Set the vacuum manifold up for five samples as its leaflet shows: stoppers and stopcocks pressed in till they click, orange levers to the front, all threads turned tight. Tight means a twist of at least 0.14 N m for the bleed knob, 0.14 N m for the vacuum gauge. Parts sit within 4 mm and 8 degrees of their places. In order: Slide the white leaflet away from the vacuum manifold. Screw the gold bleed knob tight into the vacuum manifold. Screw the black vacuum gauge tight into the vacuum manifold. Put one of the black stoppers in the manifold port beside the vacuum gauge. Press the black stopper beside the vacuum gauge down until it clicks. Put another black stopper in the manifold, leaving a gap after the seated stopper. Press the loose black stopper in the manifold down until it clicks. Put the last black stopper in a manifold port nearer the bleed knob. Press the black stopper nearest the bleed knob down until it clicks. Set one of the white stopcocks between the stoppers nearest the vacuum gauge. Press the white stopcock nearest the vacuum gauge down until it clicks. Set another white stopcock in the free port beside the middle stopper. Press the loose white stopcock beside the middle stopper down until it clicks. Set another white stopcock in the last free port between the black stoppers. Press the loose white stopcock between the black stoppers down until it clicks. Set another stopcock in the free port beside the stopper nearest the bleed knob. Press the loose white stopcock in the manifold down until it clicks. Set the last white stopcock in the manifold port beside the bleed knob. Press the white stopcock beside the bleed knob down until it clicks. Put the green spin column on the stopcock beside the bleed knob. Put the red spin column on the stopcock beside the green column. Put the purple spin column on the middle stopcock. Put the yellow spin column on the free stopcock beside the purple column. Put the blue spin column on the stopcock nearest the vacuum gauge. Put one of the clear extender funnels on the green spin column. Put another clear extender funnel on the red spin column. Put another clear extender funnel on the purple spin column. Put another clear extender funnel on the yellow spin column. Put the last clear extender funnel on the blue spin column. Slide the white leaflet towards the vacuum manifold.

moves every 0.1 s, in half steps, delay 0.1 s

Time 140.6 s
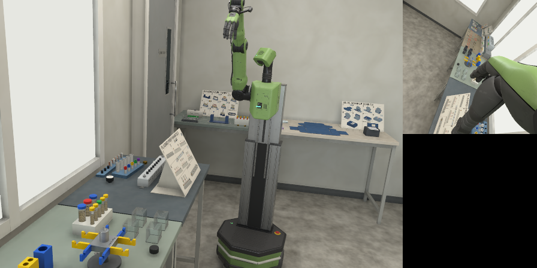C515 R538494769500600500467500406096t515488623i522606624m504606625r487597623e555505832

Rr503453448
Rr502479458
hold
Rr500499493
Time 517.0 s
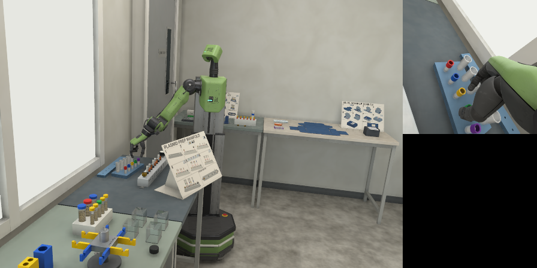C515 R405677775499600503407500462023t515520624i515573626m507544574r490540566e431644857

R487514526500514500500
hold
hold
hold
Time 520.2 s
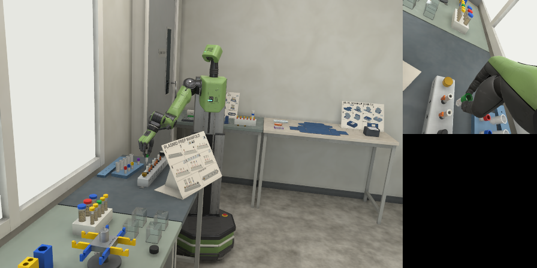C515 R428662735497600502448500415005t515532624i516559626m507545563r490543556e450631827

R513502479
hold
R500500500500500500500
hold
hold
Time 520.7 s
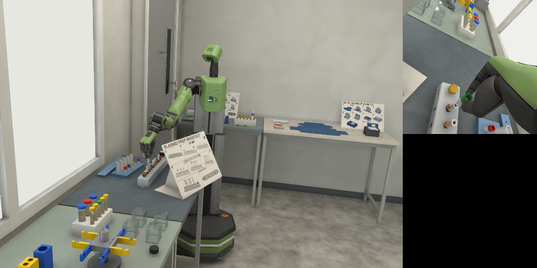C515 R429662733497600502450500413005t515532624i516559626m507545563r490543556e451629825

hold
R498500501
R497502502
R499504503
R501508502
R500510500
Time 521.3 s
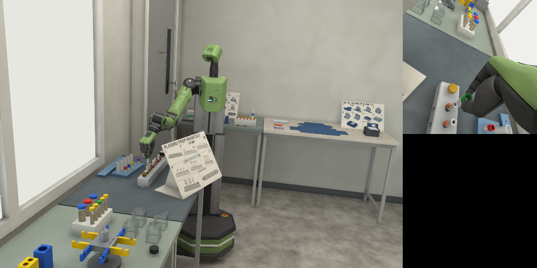C515 R429663733497600502450500413005t515532624i516559626m507545563r490543556e451629826

R500514500
R500514500
hold
hold
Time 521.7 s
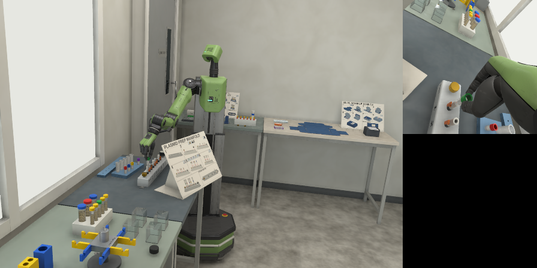C515 R429665733497600502450500413005t515532624i516559626m507545563r490543556e451630826

hold
hold
R500502500t501509497i502489496
R500504500t500503499i500496499
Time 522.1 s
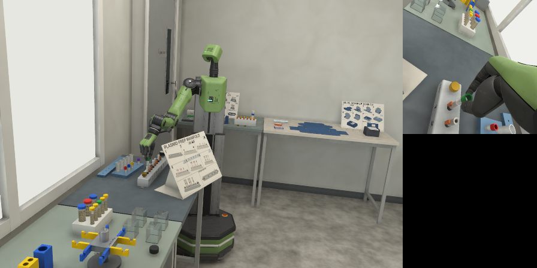C515 R429665733497600502450500413005t515532624i516559626m507545563r490543556e451630826

Rt500499500i500501500
Rt500498500i500502500
R500492500t500497500i499503500
R497486502500502500500t500496500i499504500
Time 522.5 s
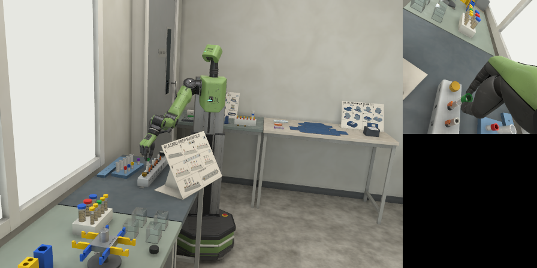C515 R429666733497600502450500413009t515529624i516561626m507545563r490543556e451630826

R478488510500508500500t500489500i499513499m500498503r500498504
R458500519497516499500t500492500m500499503r500499505
R438518529495524499500i500508500m499499507r500499505
R427532533494530497500m499500506r500499506
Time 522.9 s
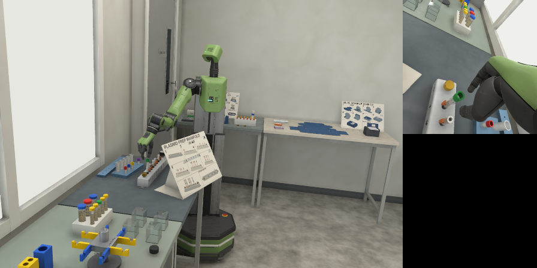C515 R423665736498600501443499418023t515520624i514573625m507544566r490541560e447631829

R419538535492532498500m499500506r500499505
R420540537490532499500m500500502
R424540537490530499500m500500502r500500502
R431536533493524500500m500500502
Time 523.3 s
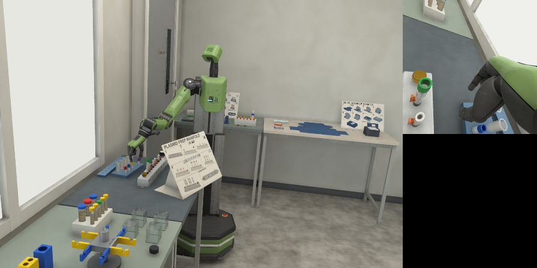C515 R406673743499600495426496433024t515520624i515574626m506543572r490540565e439634836

R443530528496518500500
R456522520497514499500m500500502
R476512514
hold
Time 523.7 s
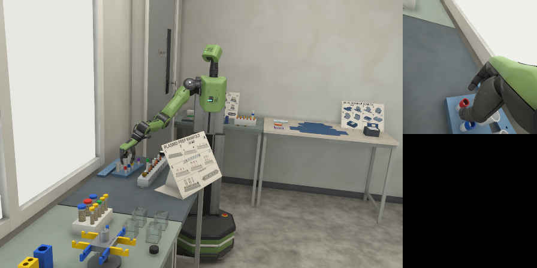C515 R395679748499600492418494444024t515520624i515574626m506543574r490540566e436634838

hold
hold
R500500500
hold
R500508500500498500500t500507501i500490500
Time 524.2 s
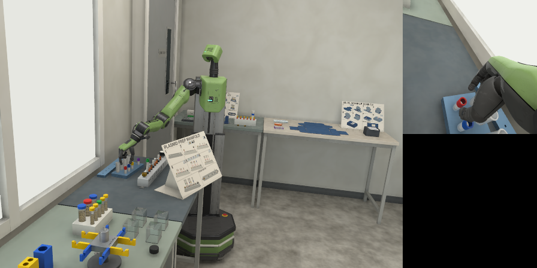C515 R395679749498600492418494444024t515520624i515574626m506543574r490540566e435634839

R500526500500496500500t500511501i500487500
R503534501500496500500t500511500i501487499
R503530501500496500500
R500520500t500504500
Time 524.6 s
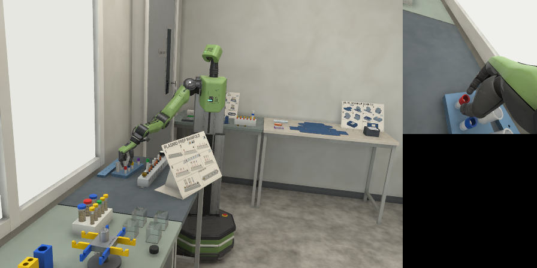C515 R395684749499600492419494442007t515530625i516561625m506543574r490540566e436635839

R500510500t500501499
Rt501505498i501494498m500500498r500500498
Rt501504498m500500497r500500497
Rm500500497
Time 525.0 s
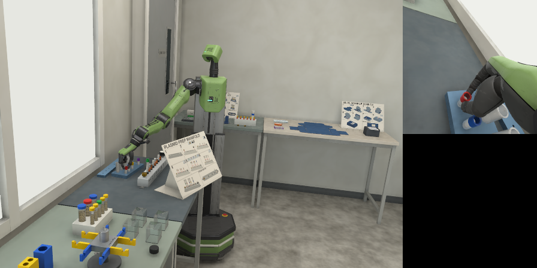C515 R395686749499600492420494441005t515532624i516560625m506543573r490540565e437635838

Rm500500497r500500497
Rt500505499m500500497r500500497
Ri500495499m500500497
R500488500t501505499m500500497r500500497
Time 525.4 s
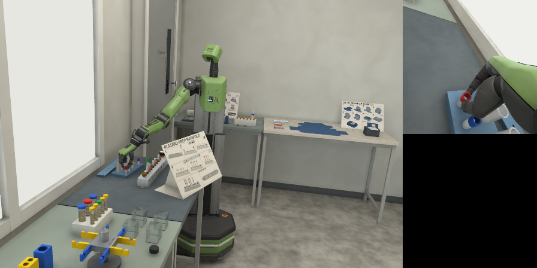C515 R395686749499600492419494441005t515532624i516559625m506544569r490540561e437635839

R500468500500504500500t501505499i501494499m500500497
R511454498t501506499i501493498m500500497r500501498
R529452495500498500500t501507499m500500497r500501498
R552454491500492500500t501508498i501493498
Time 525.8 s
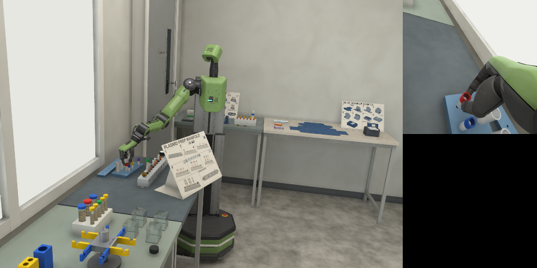C515 R397678748498600492419494442004t515531624i516558625m506544566r490541558e436635839

R573452486500486500500m500501498r500501498
R585450483500482500500t501509498i501492498m500501498
R589452483500480500500t501510498i502490497r500501499
R589456483502478499500t501510497i502489496r500501499
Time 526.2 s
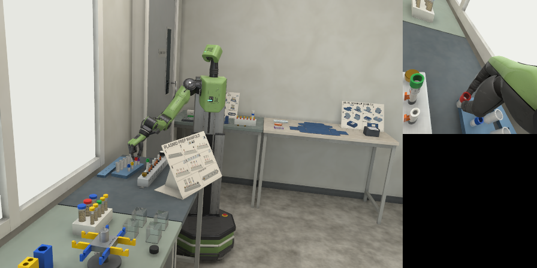C515 R414668745499600491427493432004t515532624i516559625m506545563r490542556e441638838

R582462485502478499500t501511497i502488496
R568474486500480500500t501513496i502487496
R555488487500484500500
R536498491500490500500
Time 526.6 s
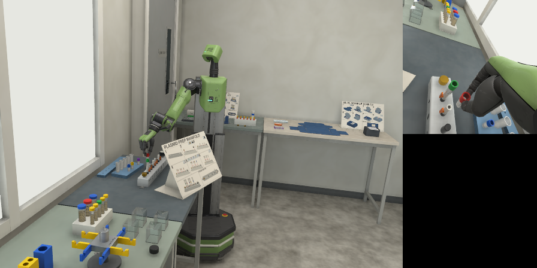C515 R429662742500600492437494422004t515532624i517558626m506545563r490543556e447639836

hold
R504502500
R502500499500500500500t501512497i501488496
hold
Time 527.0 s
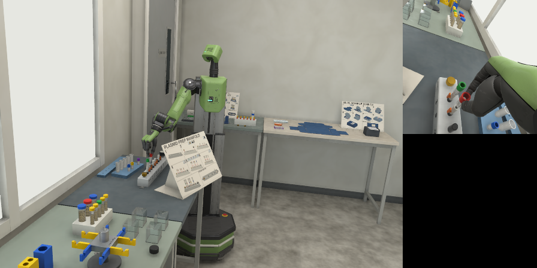C515 R431662742501600492439494421004t515532624i516558626m506545563r490543556e448639836

R500502500t502510497i501489496
R498506501t501509498i501491497
R497510502t501507498i501493497
R498510501t501506498i501494498m500500501r500500501
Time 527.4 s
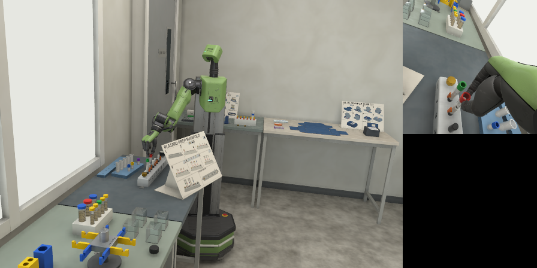C515 R430663742501600492439494421004t515532625i516558625m506545563r490543556e448640836

R498512501i501495498m500500502r500499502
R495514503500502500500t501509497i501491497
R493512504t501514496i502487495r500500501
R495506503500502500500t501514496i502486495m500500499r500501499
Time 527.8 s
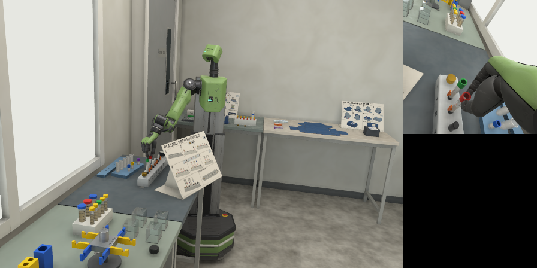C515 R429666742501600492438494422004t516532624i516558625m506545565r490542557e447640837

hold
Ri502486495
hold
Rt500507498i501493498
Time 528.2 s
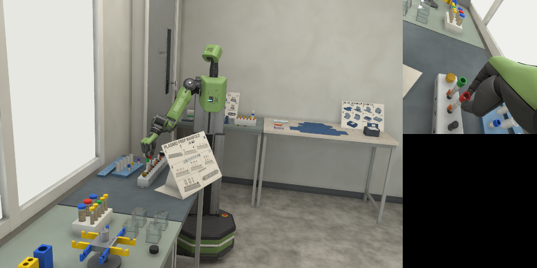C515 R429666742501600492438494422003t516533624i516558625m507545564r490543556e447640837

R500502500t500501500i500501500
Rt500499500i500501500
Rt500497500i500502500
R502496499t500496500i499503500
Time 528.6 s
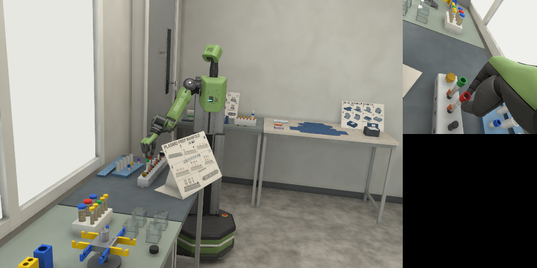C515 R429666742501600492438494422007t515531624i516560625m507545564r490543556e447640837

R502488499t500492500i499509500m500500502r500499502
R495490512500504500500t500491500i500512500m500499505r500499505
R483502535500510500500i500510500m500499504r500499505
R473516557501516502500t500496500m500499507r500499506
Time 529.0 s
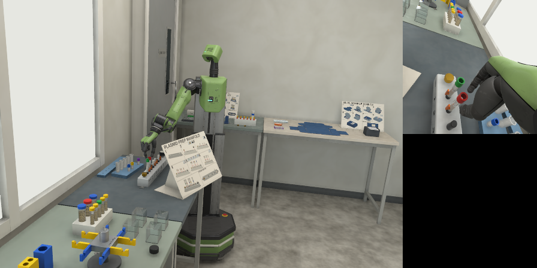C515 R428665745500600492435494424021t515522624i515572625m507544568r490542561e446642839

R464522574502520503500m500500506r500499505
R460526583504522502500r500499504
R459528586505524504500r500499502
R459528586507524505500m500500501
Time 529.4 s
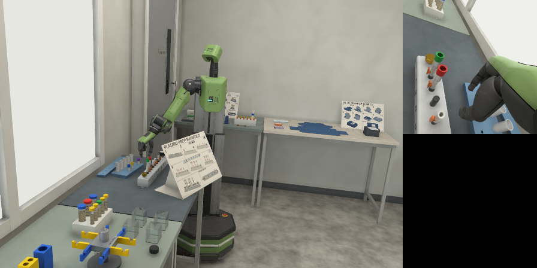C515 R420671763497600494424494435023t515520624i515573626m507543573r490540566e437646853

R459528588507526505500
R460526583506530503500
R463524577505532501500
R468520565504530502500
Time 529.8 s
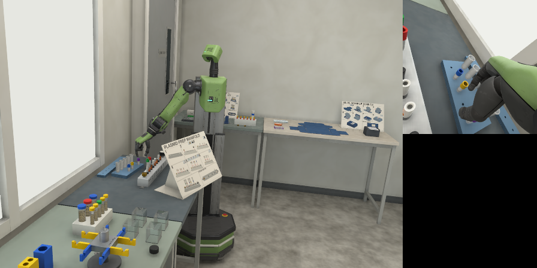C515 R411677781494600499412494453023t515520624i515574626m507543574r490540566e429647866

R474516552503526501500
R483510535503520501500
R493504516
hold
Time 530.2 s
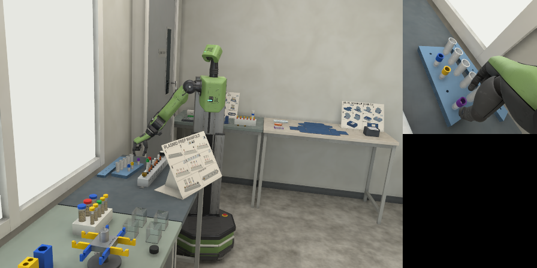C515 R407679789493600501406494466023t515520624i515574626m507543574r490540566e426646870

hold
R500518500500494500500t500504500i500495500
R500534500500488500500t500512500i500488500
R500536500500488500500t500512500i501488500
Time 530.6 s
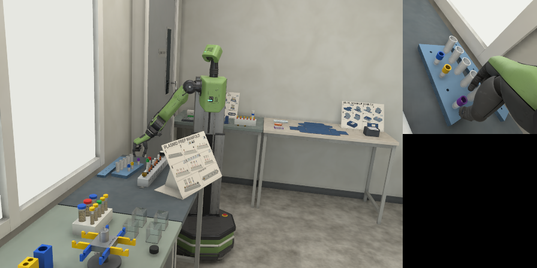C515 R407683789493600501408494462017t515524624i515569626m507543574r490540566e426647872

R500526500500492500500t500510500i500494500
Rt500503500i500495500
R502504499500498500500t500499500i500498500
Rt500504499i501492498r500500499
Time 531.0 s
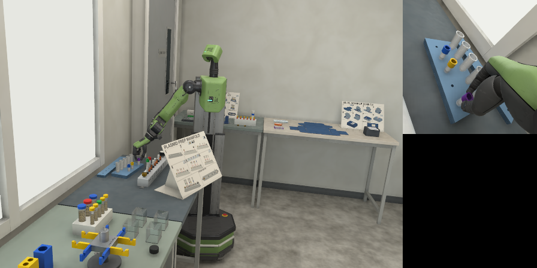C515 R407686788493600501409494458006t515531625i515562626m507543574r490540566e427648873

Rt501510497i502488496m500500497r500500497
Rt501514495i502486495
Rt501514495m500500497r500500497
Rt501515495i502486495m500500497r500500497
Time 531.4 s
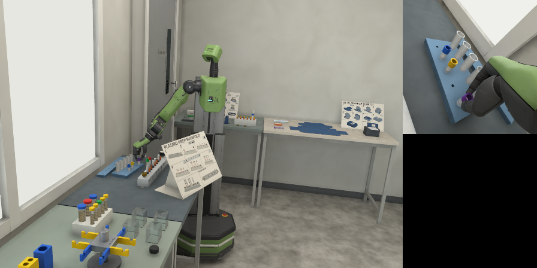C515 R407686788493600501410494458004t515533624i516560625m507544571r490540563e427648873

R500496500t501514496m500500497
R500478500500506500500m500500497r500500497
R503462498500510500500m500500497
R514460485500500500500m500500497r500501497
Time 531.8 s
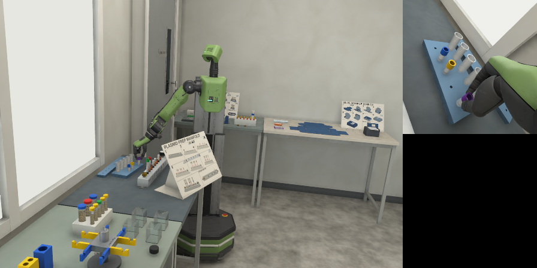C515 R407682788493600501408494461004t515533624i516560625m507544567r490540559e426647871

R527466471500484500500
R539466459500474500500m500500497r500501498
R546464452500470500500
R551462448500468500500
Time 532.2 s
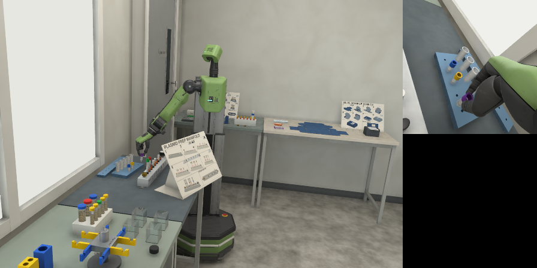C515 R415675780493600500415494447004t515533624i516560625m507544564r490541557e430648865

R553460444500468500500m500501499r500501499
R555458443500468500500
R555460443499470498500
R551466448497472499500
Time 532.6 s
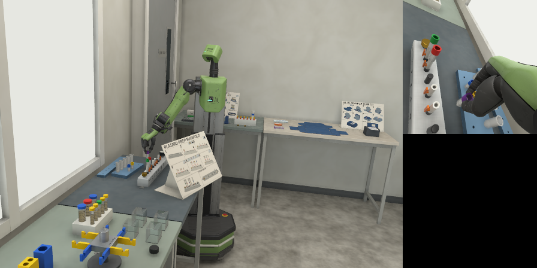C515 R426666768494600498430494429004t515533624i516560625m507545563r490542556e438648855

R545472453498476501500
R535484464500482500500
R525494472500486500500
R514500485500492500500
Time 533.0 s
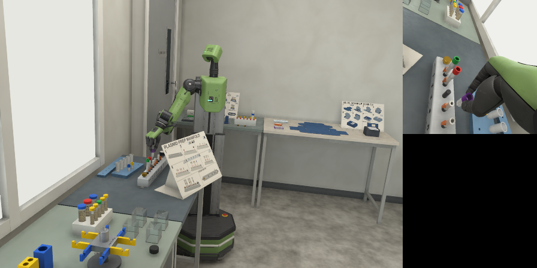C515 R433662760494600497441494419004t515533624i516560625m507545563r490542556e444647848

R506500494
hold
hold
R502502503
R503504505
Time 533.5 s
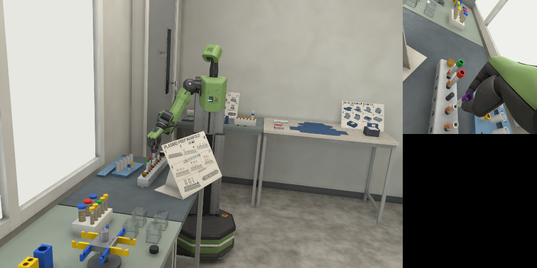C515 R434662759494600497442494419004t515533624i516560625m507545563r490542556e444647848

R502504503
R501506502500498500500
R500510500
R500512500
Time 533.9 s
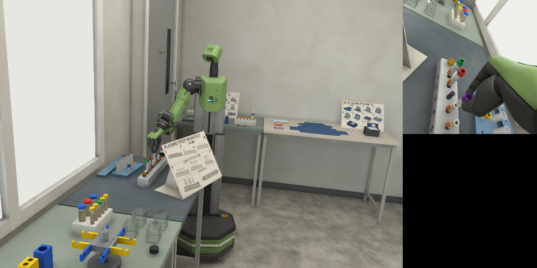C515 R434663760494600497443494418004t515533624i516560625m507545563r490542556e444648849

R499512498
R496514498
hold
hold
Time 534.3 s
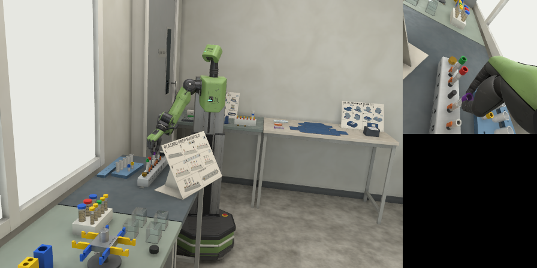C515 R434666759494600497443494418004t515533624i516560625m507545563r490542556e444648849

R500500500
hold
Rt502511497i502490497r500501500
R500502500t501504499i501496499r500501500
Rt500499500i500501500r500499500
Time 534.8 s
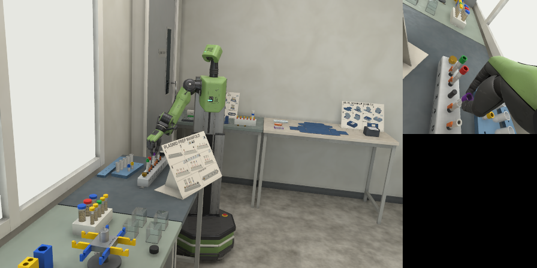C515 R434666759494600497443494418005t515533624i516560625m507545563r490543556e444648849

Rt500498500i500502500r500499500
Rt500497500i499503500
R500492500t500496500i499504500
R498482501500502500500t500490500i499511500m500498503r500499504
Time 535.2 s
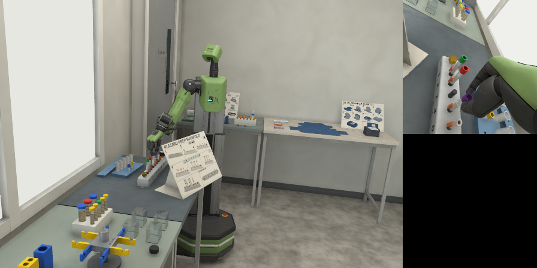C515 R434666759494600497443494418009t515530624i515563626m507545563r490542556e444648849

R490468503500508500500m499499507r500498506
R478462506500514500500m499500506r500499508
R459480510501522497500m500500506
R442506515501528497500m500500502r500500504
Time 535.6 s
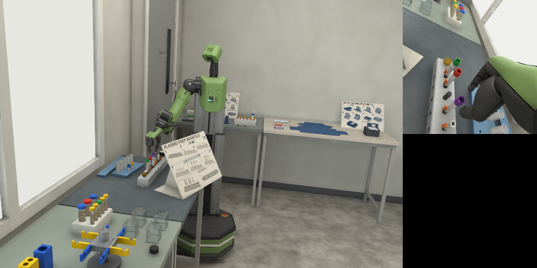C515 R431660760494600497437494422022t515521624i515573626m506544569r490540563e441645847

R434528517502530496500m500500502
R434540517502532496500m500500502
R436546516500532496500
R437546518500532496500m500500502
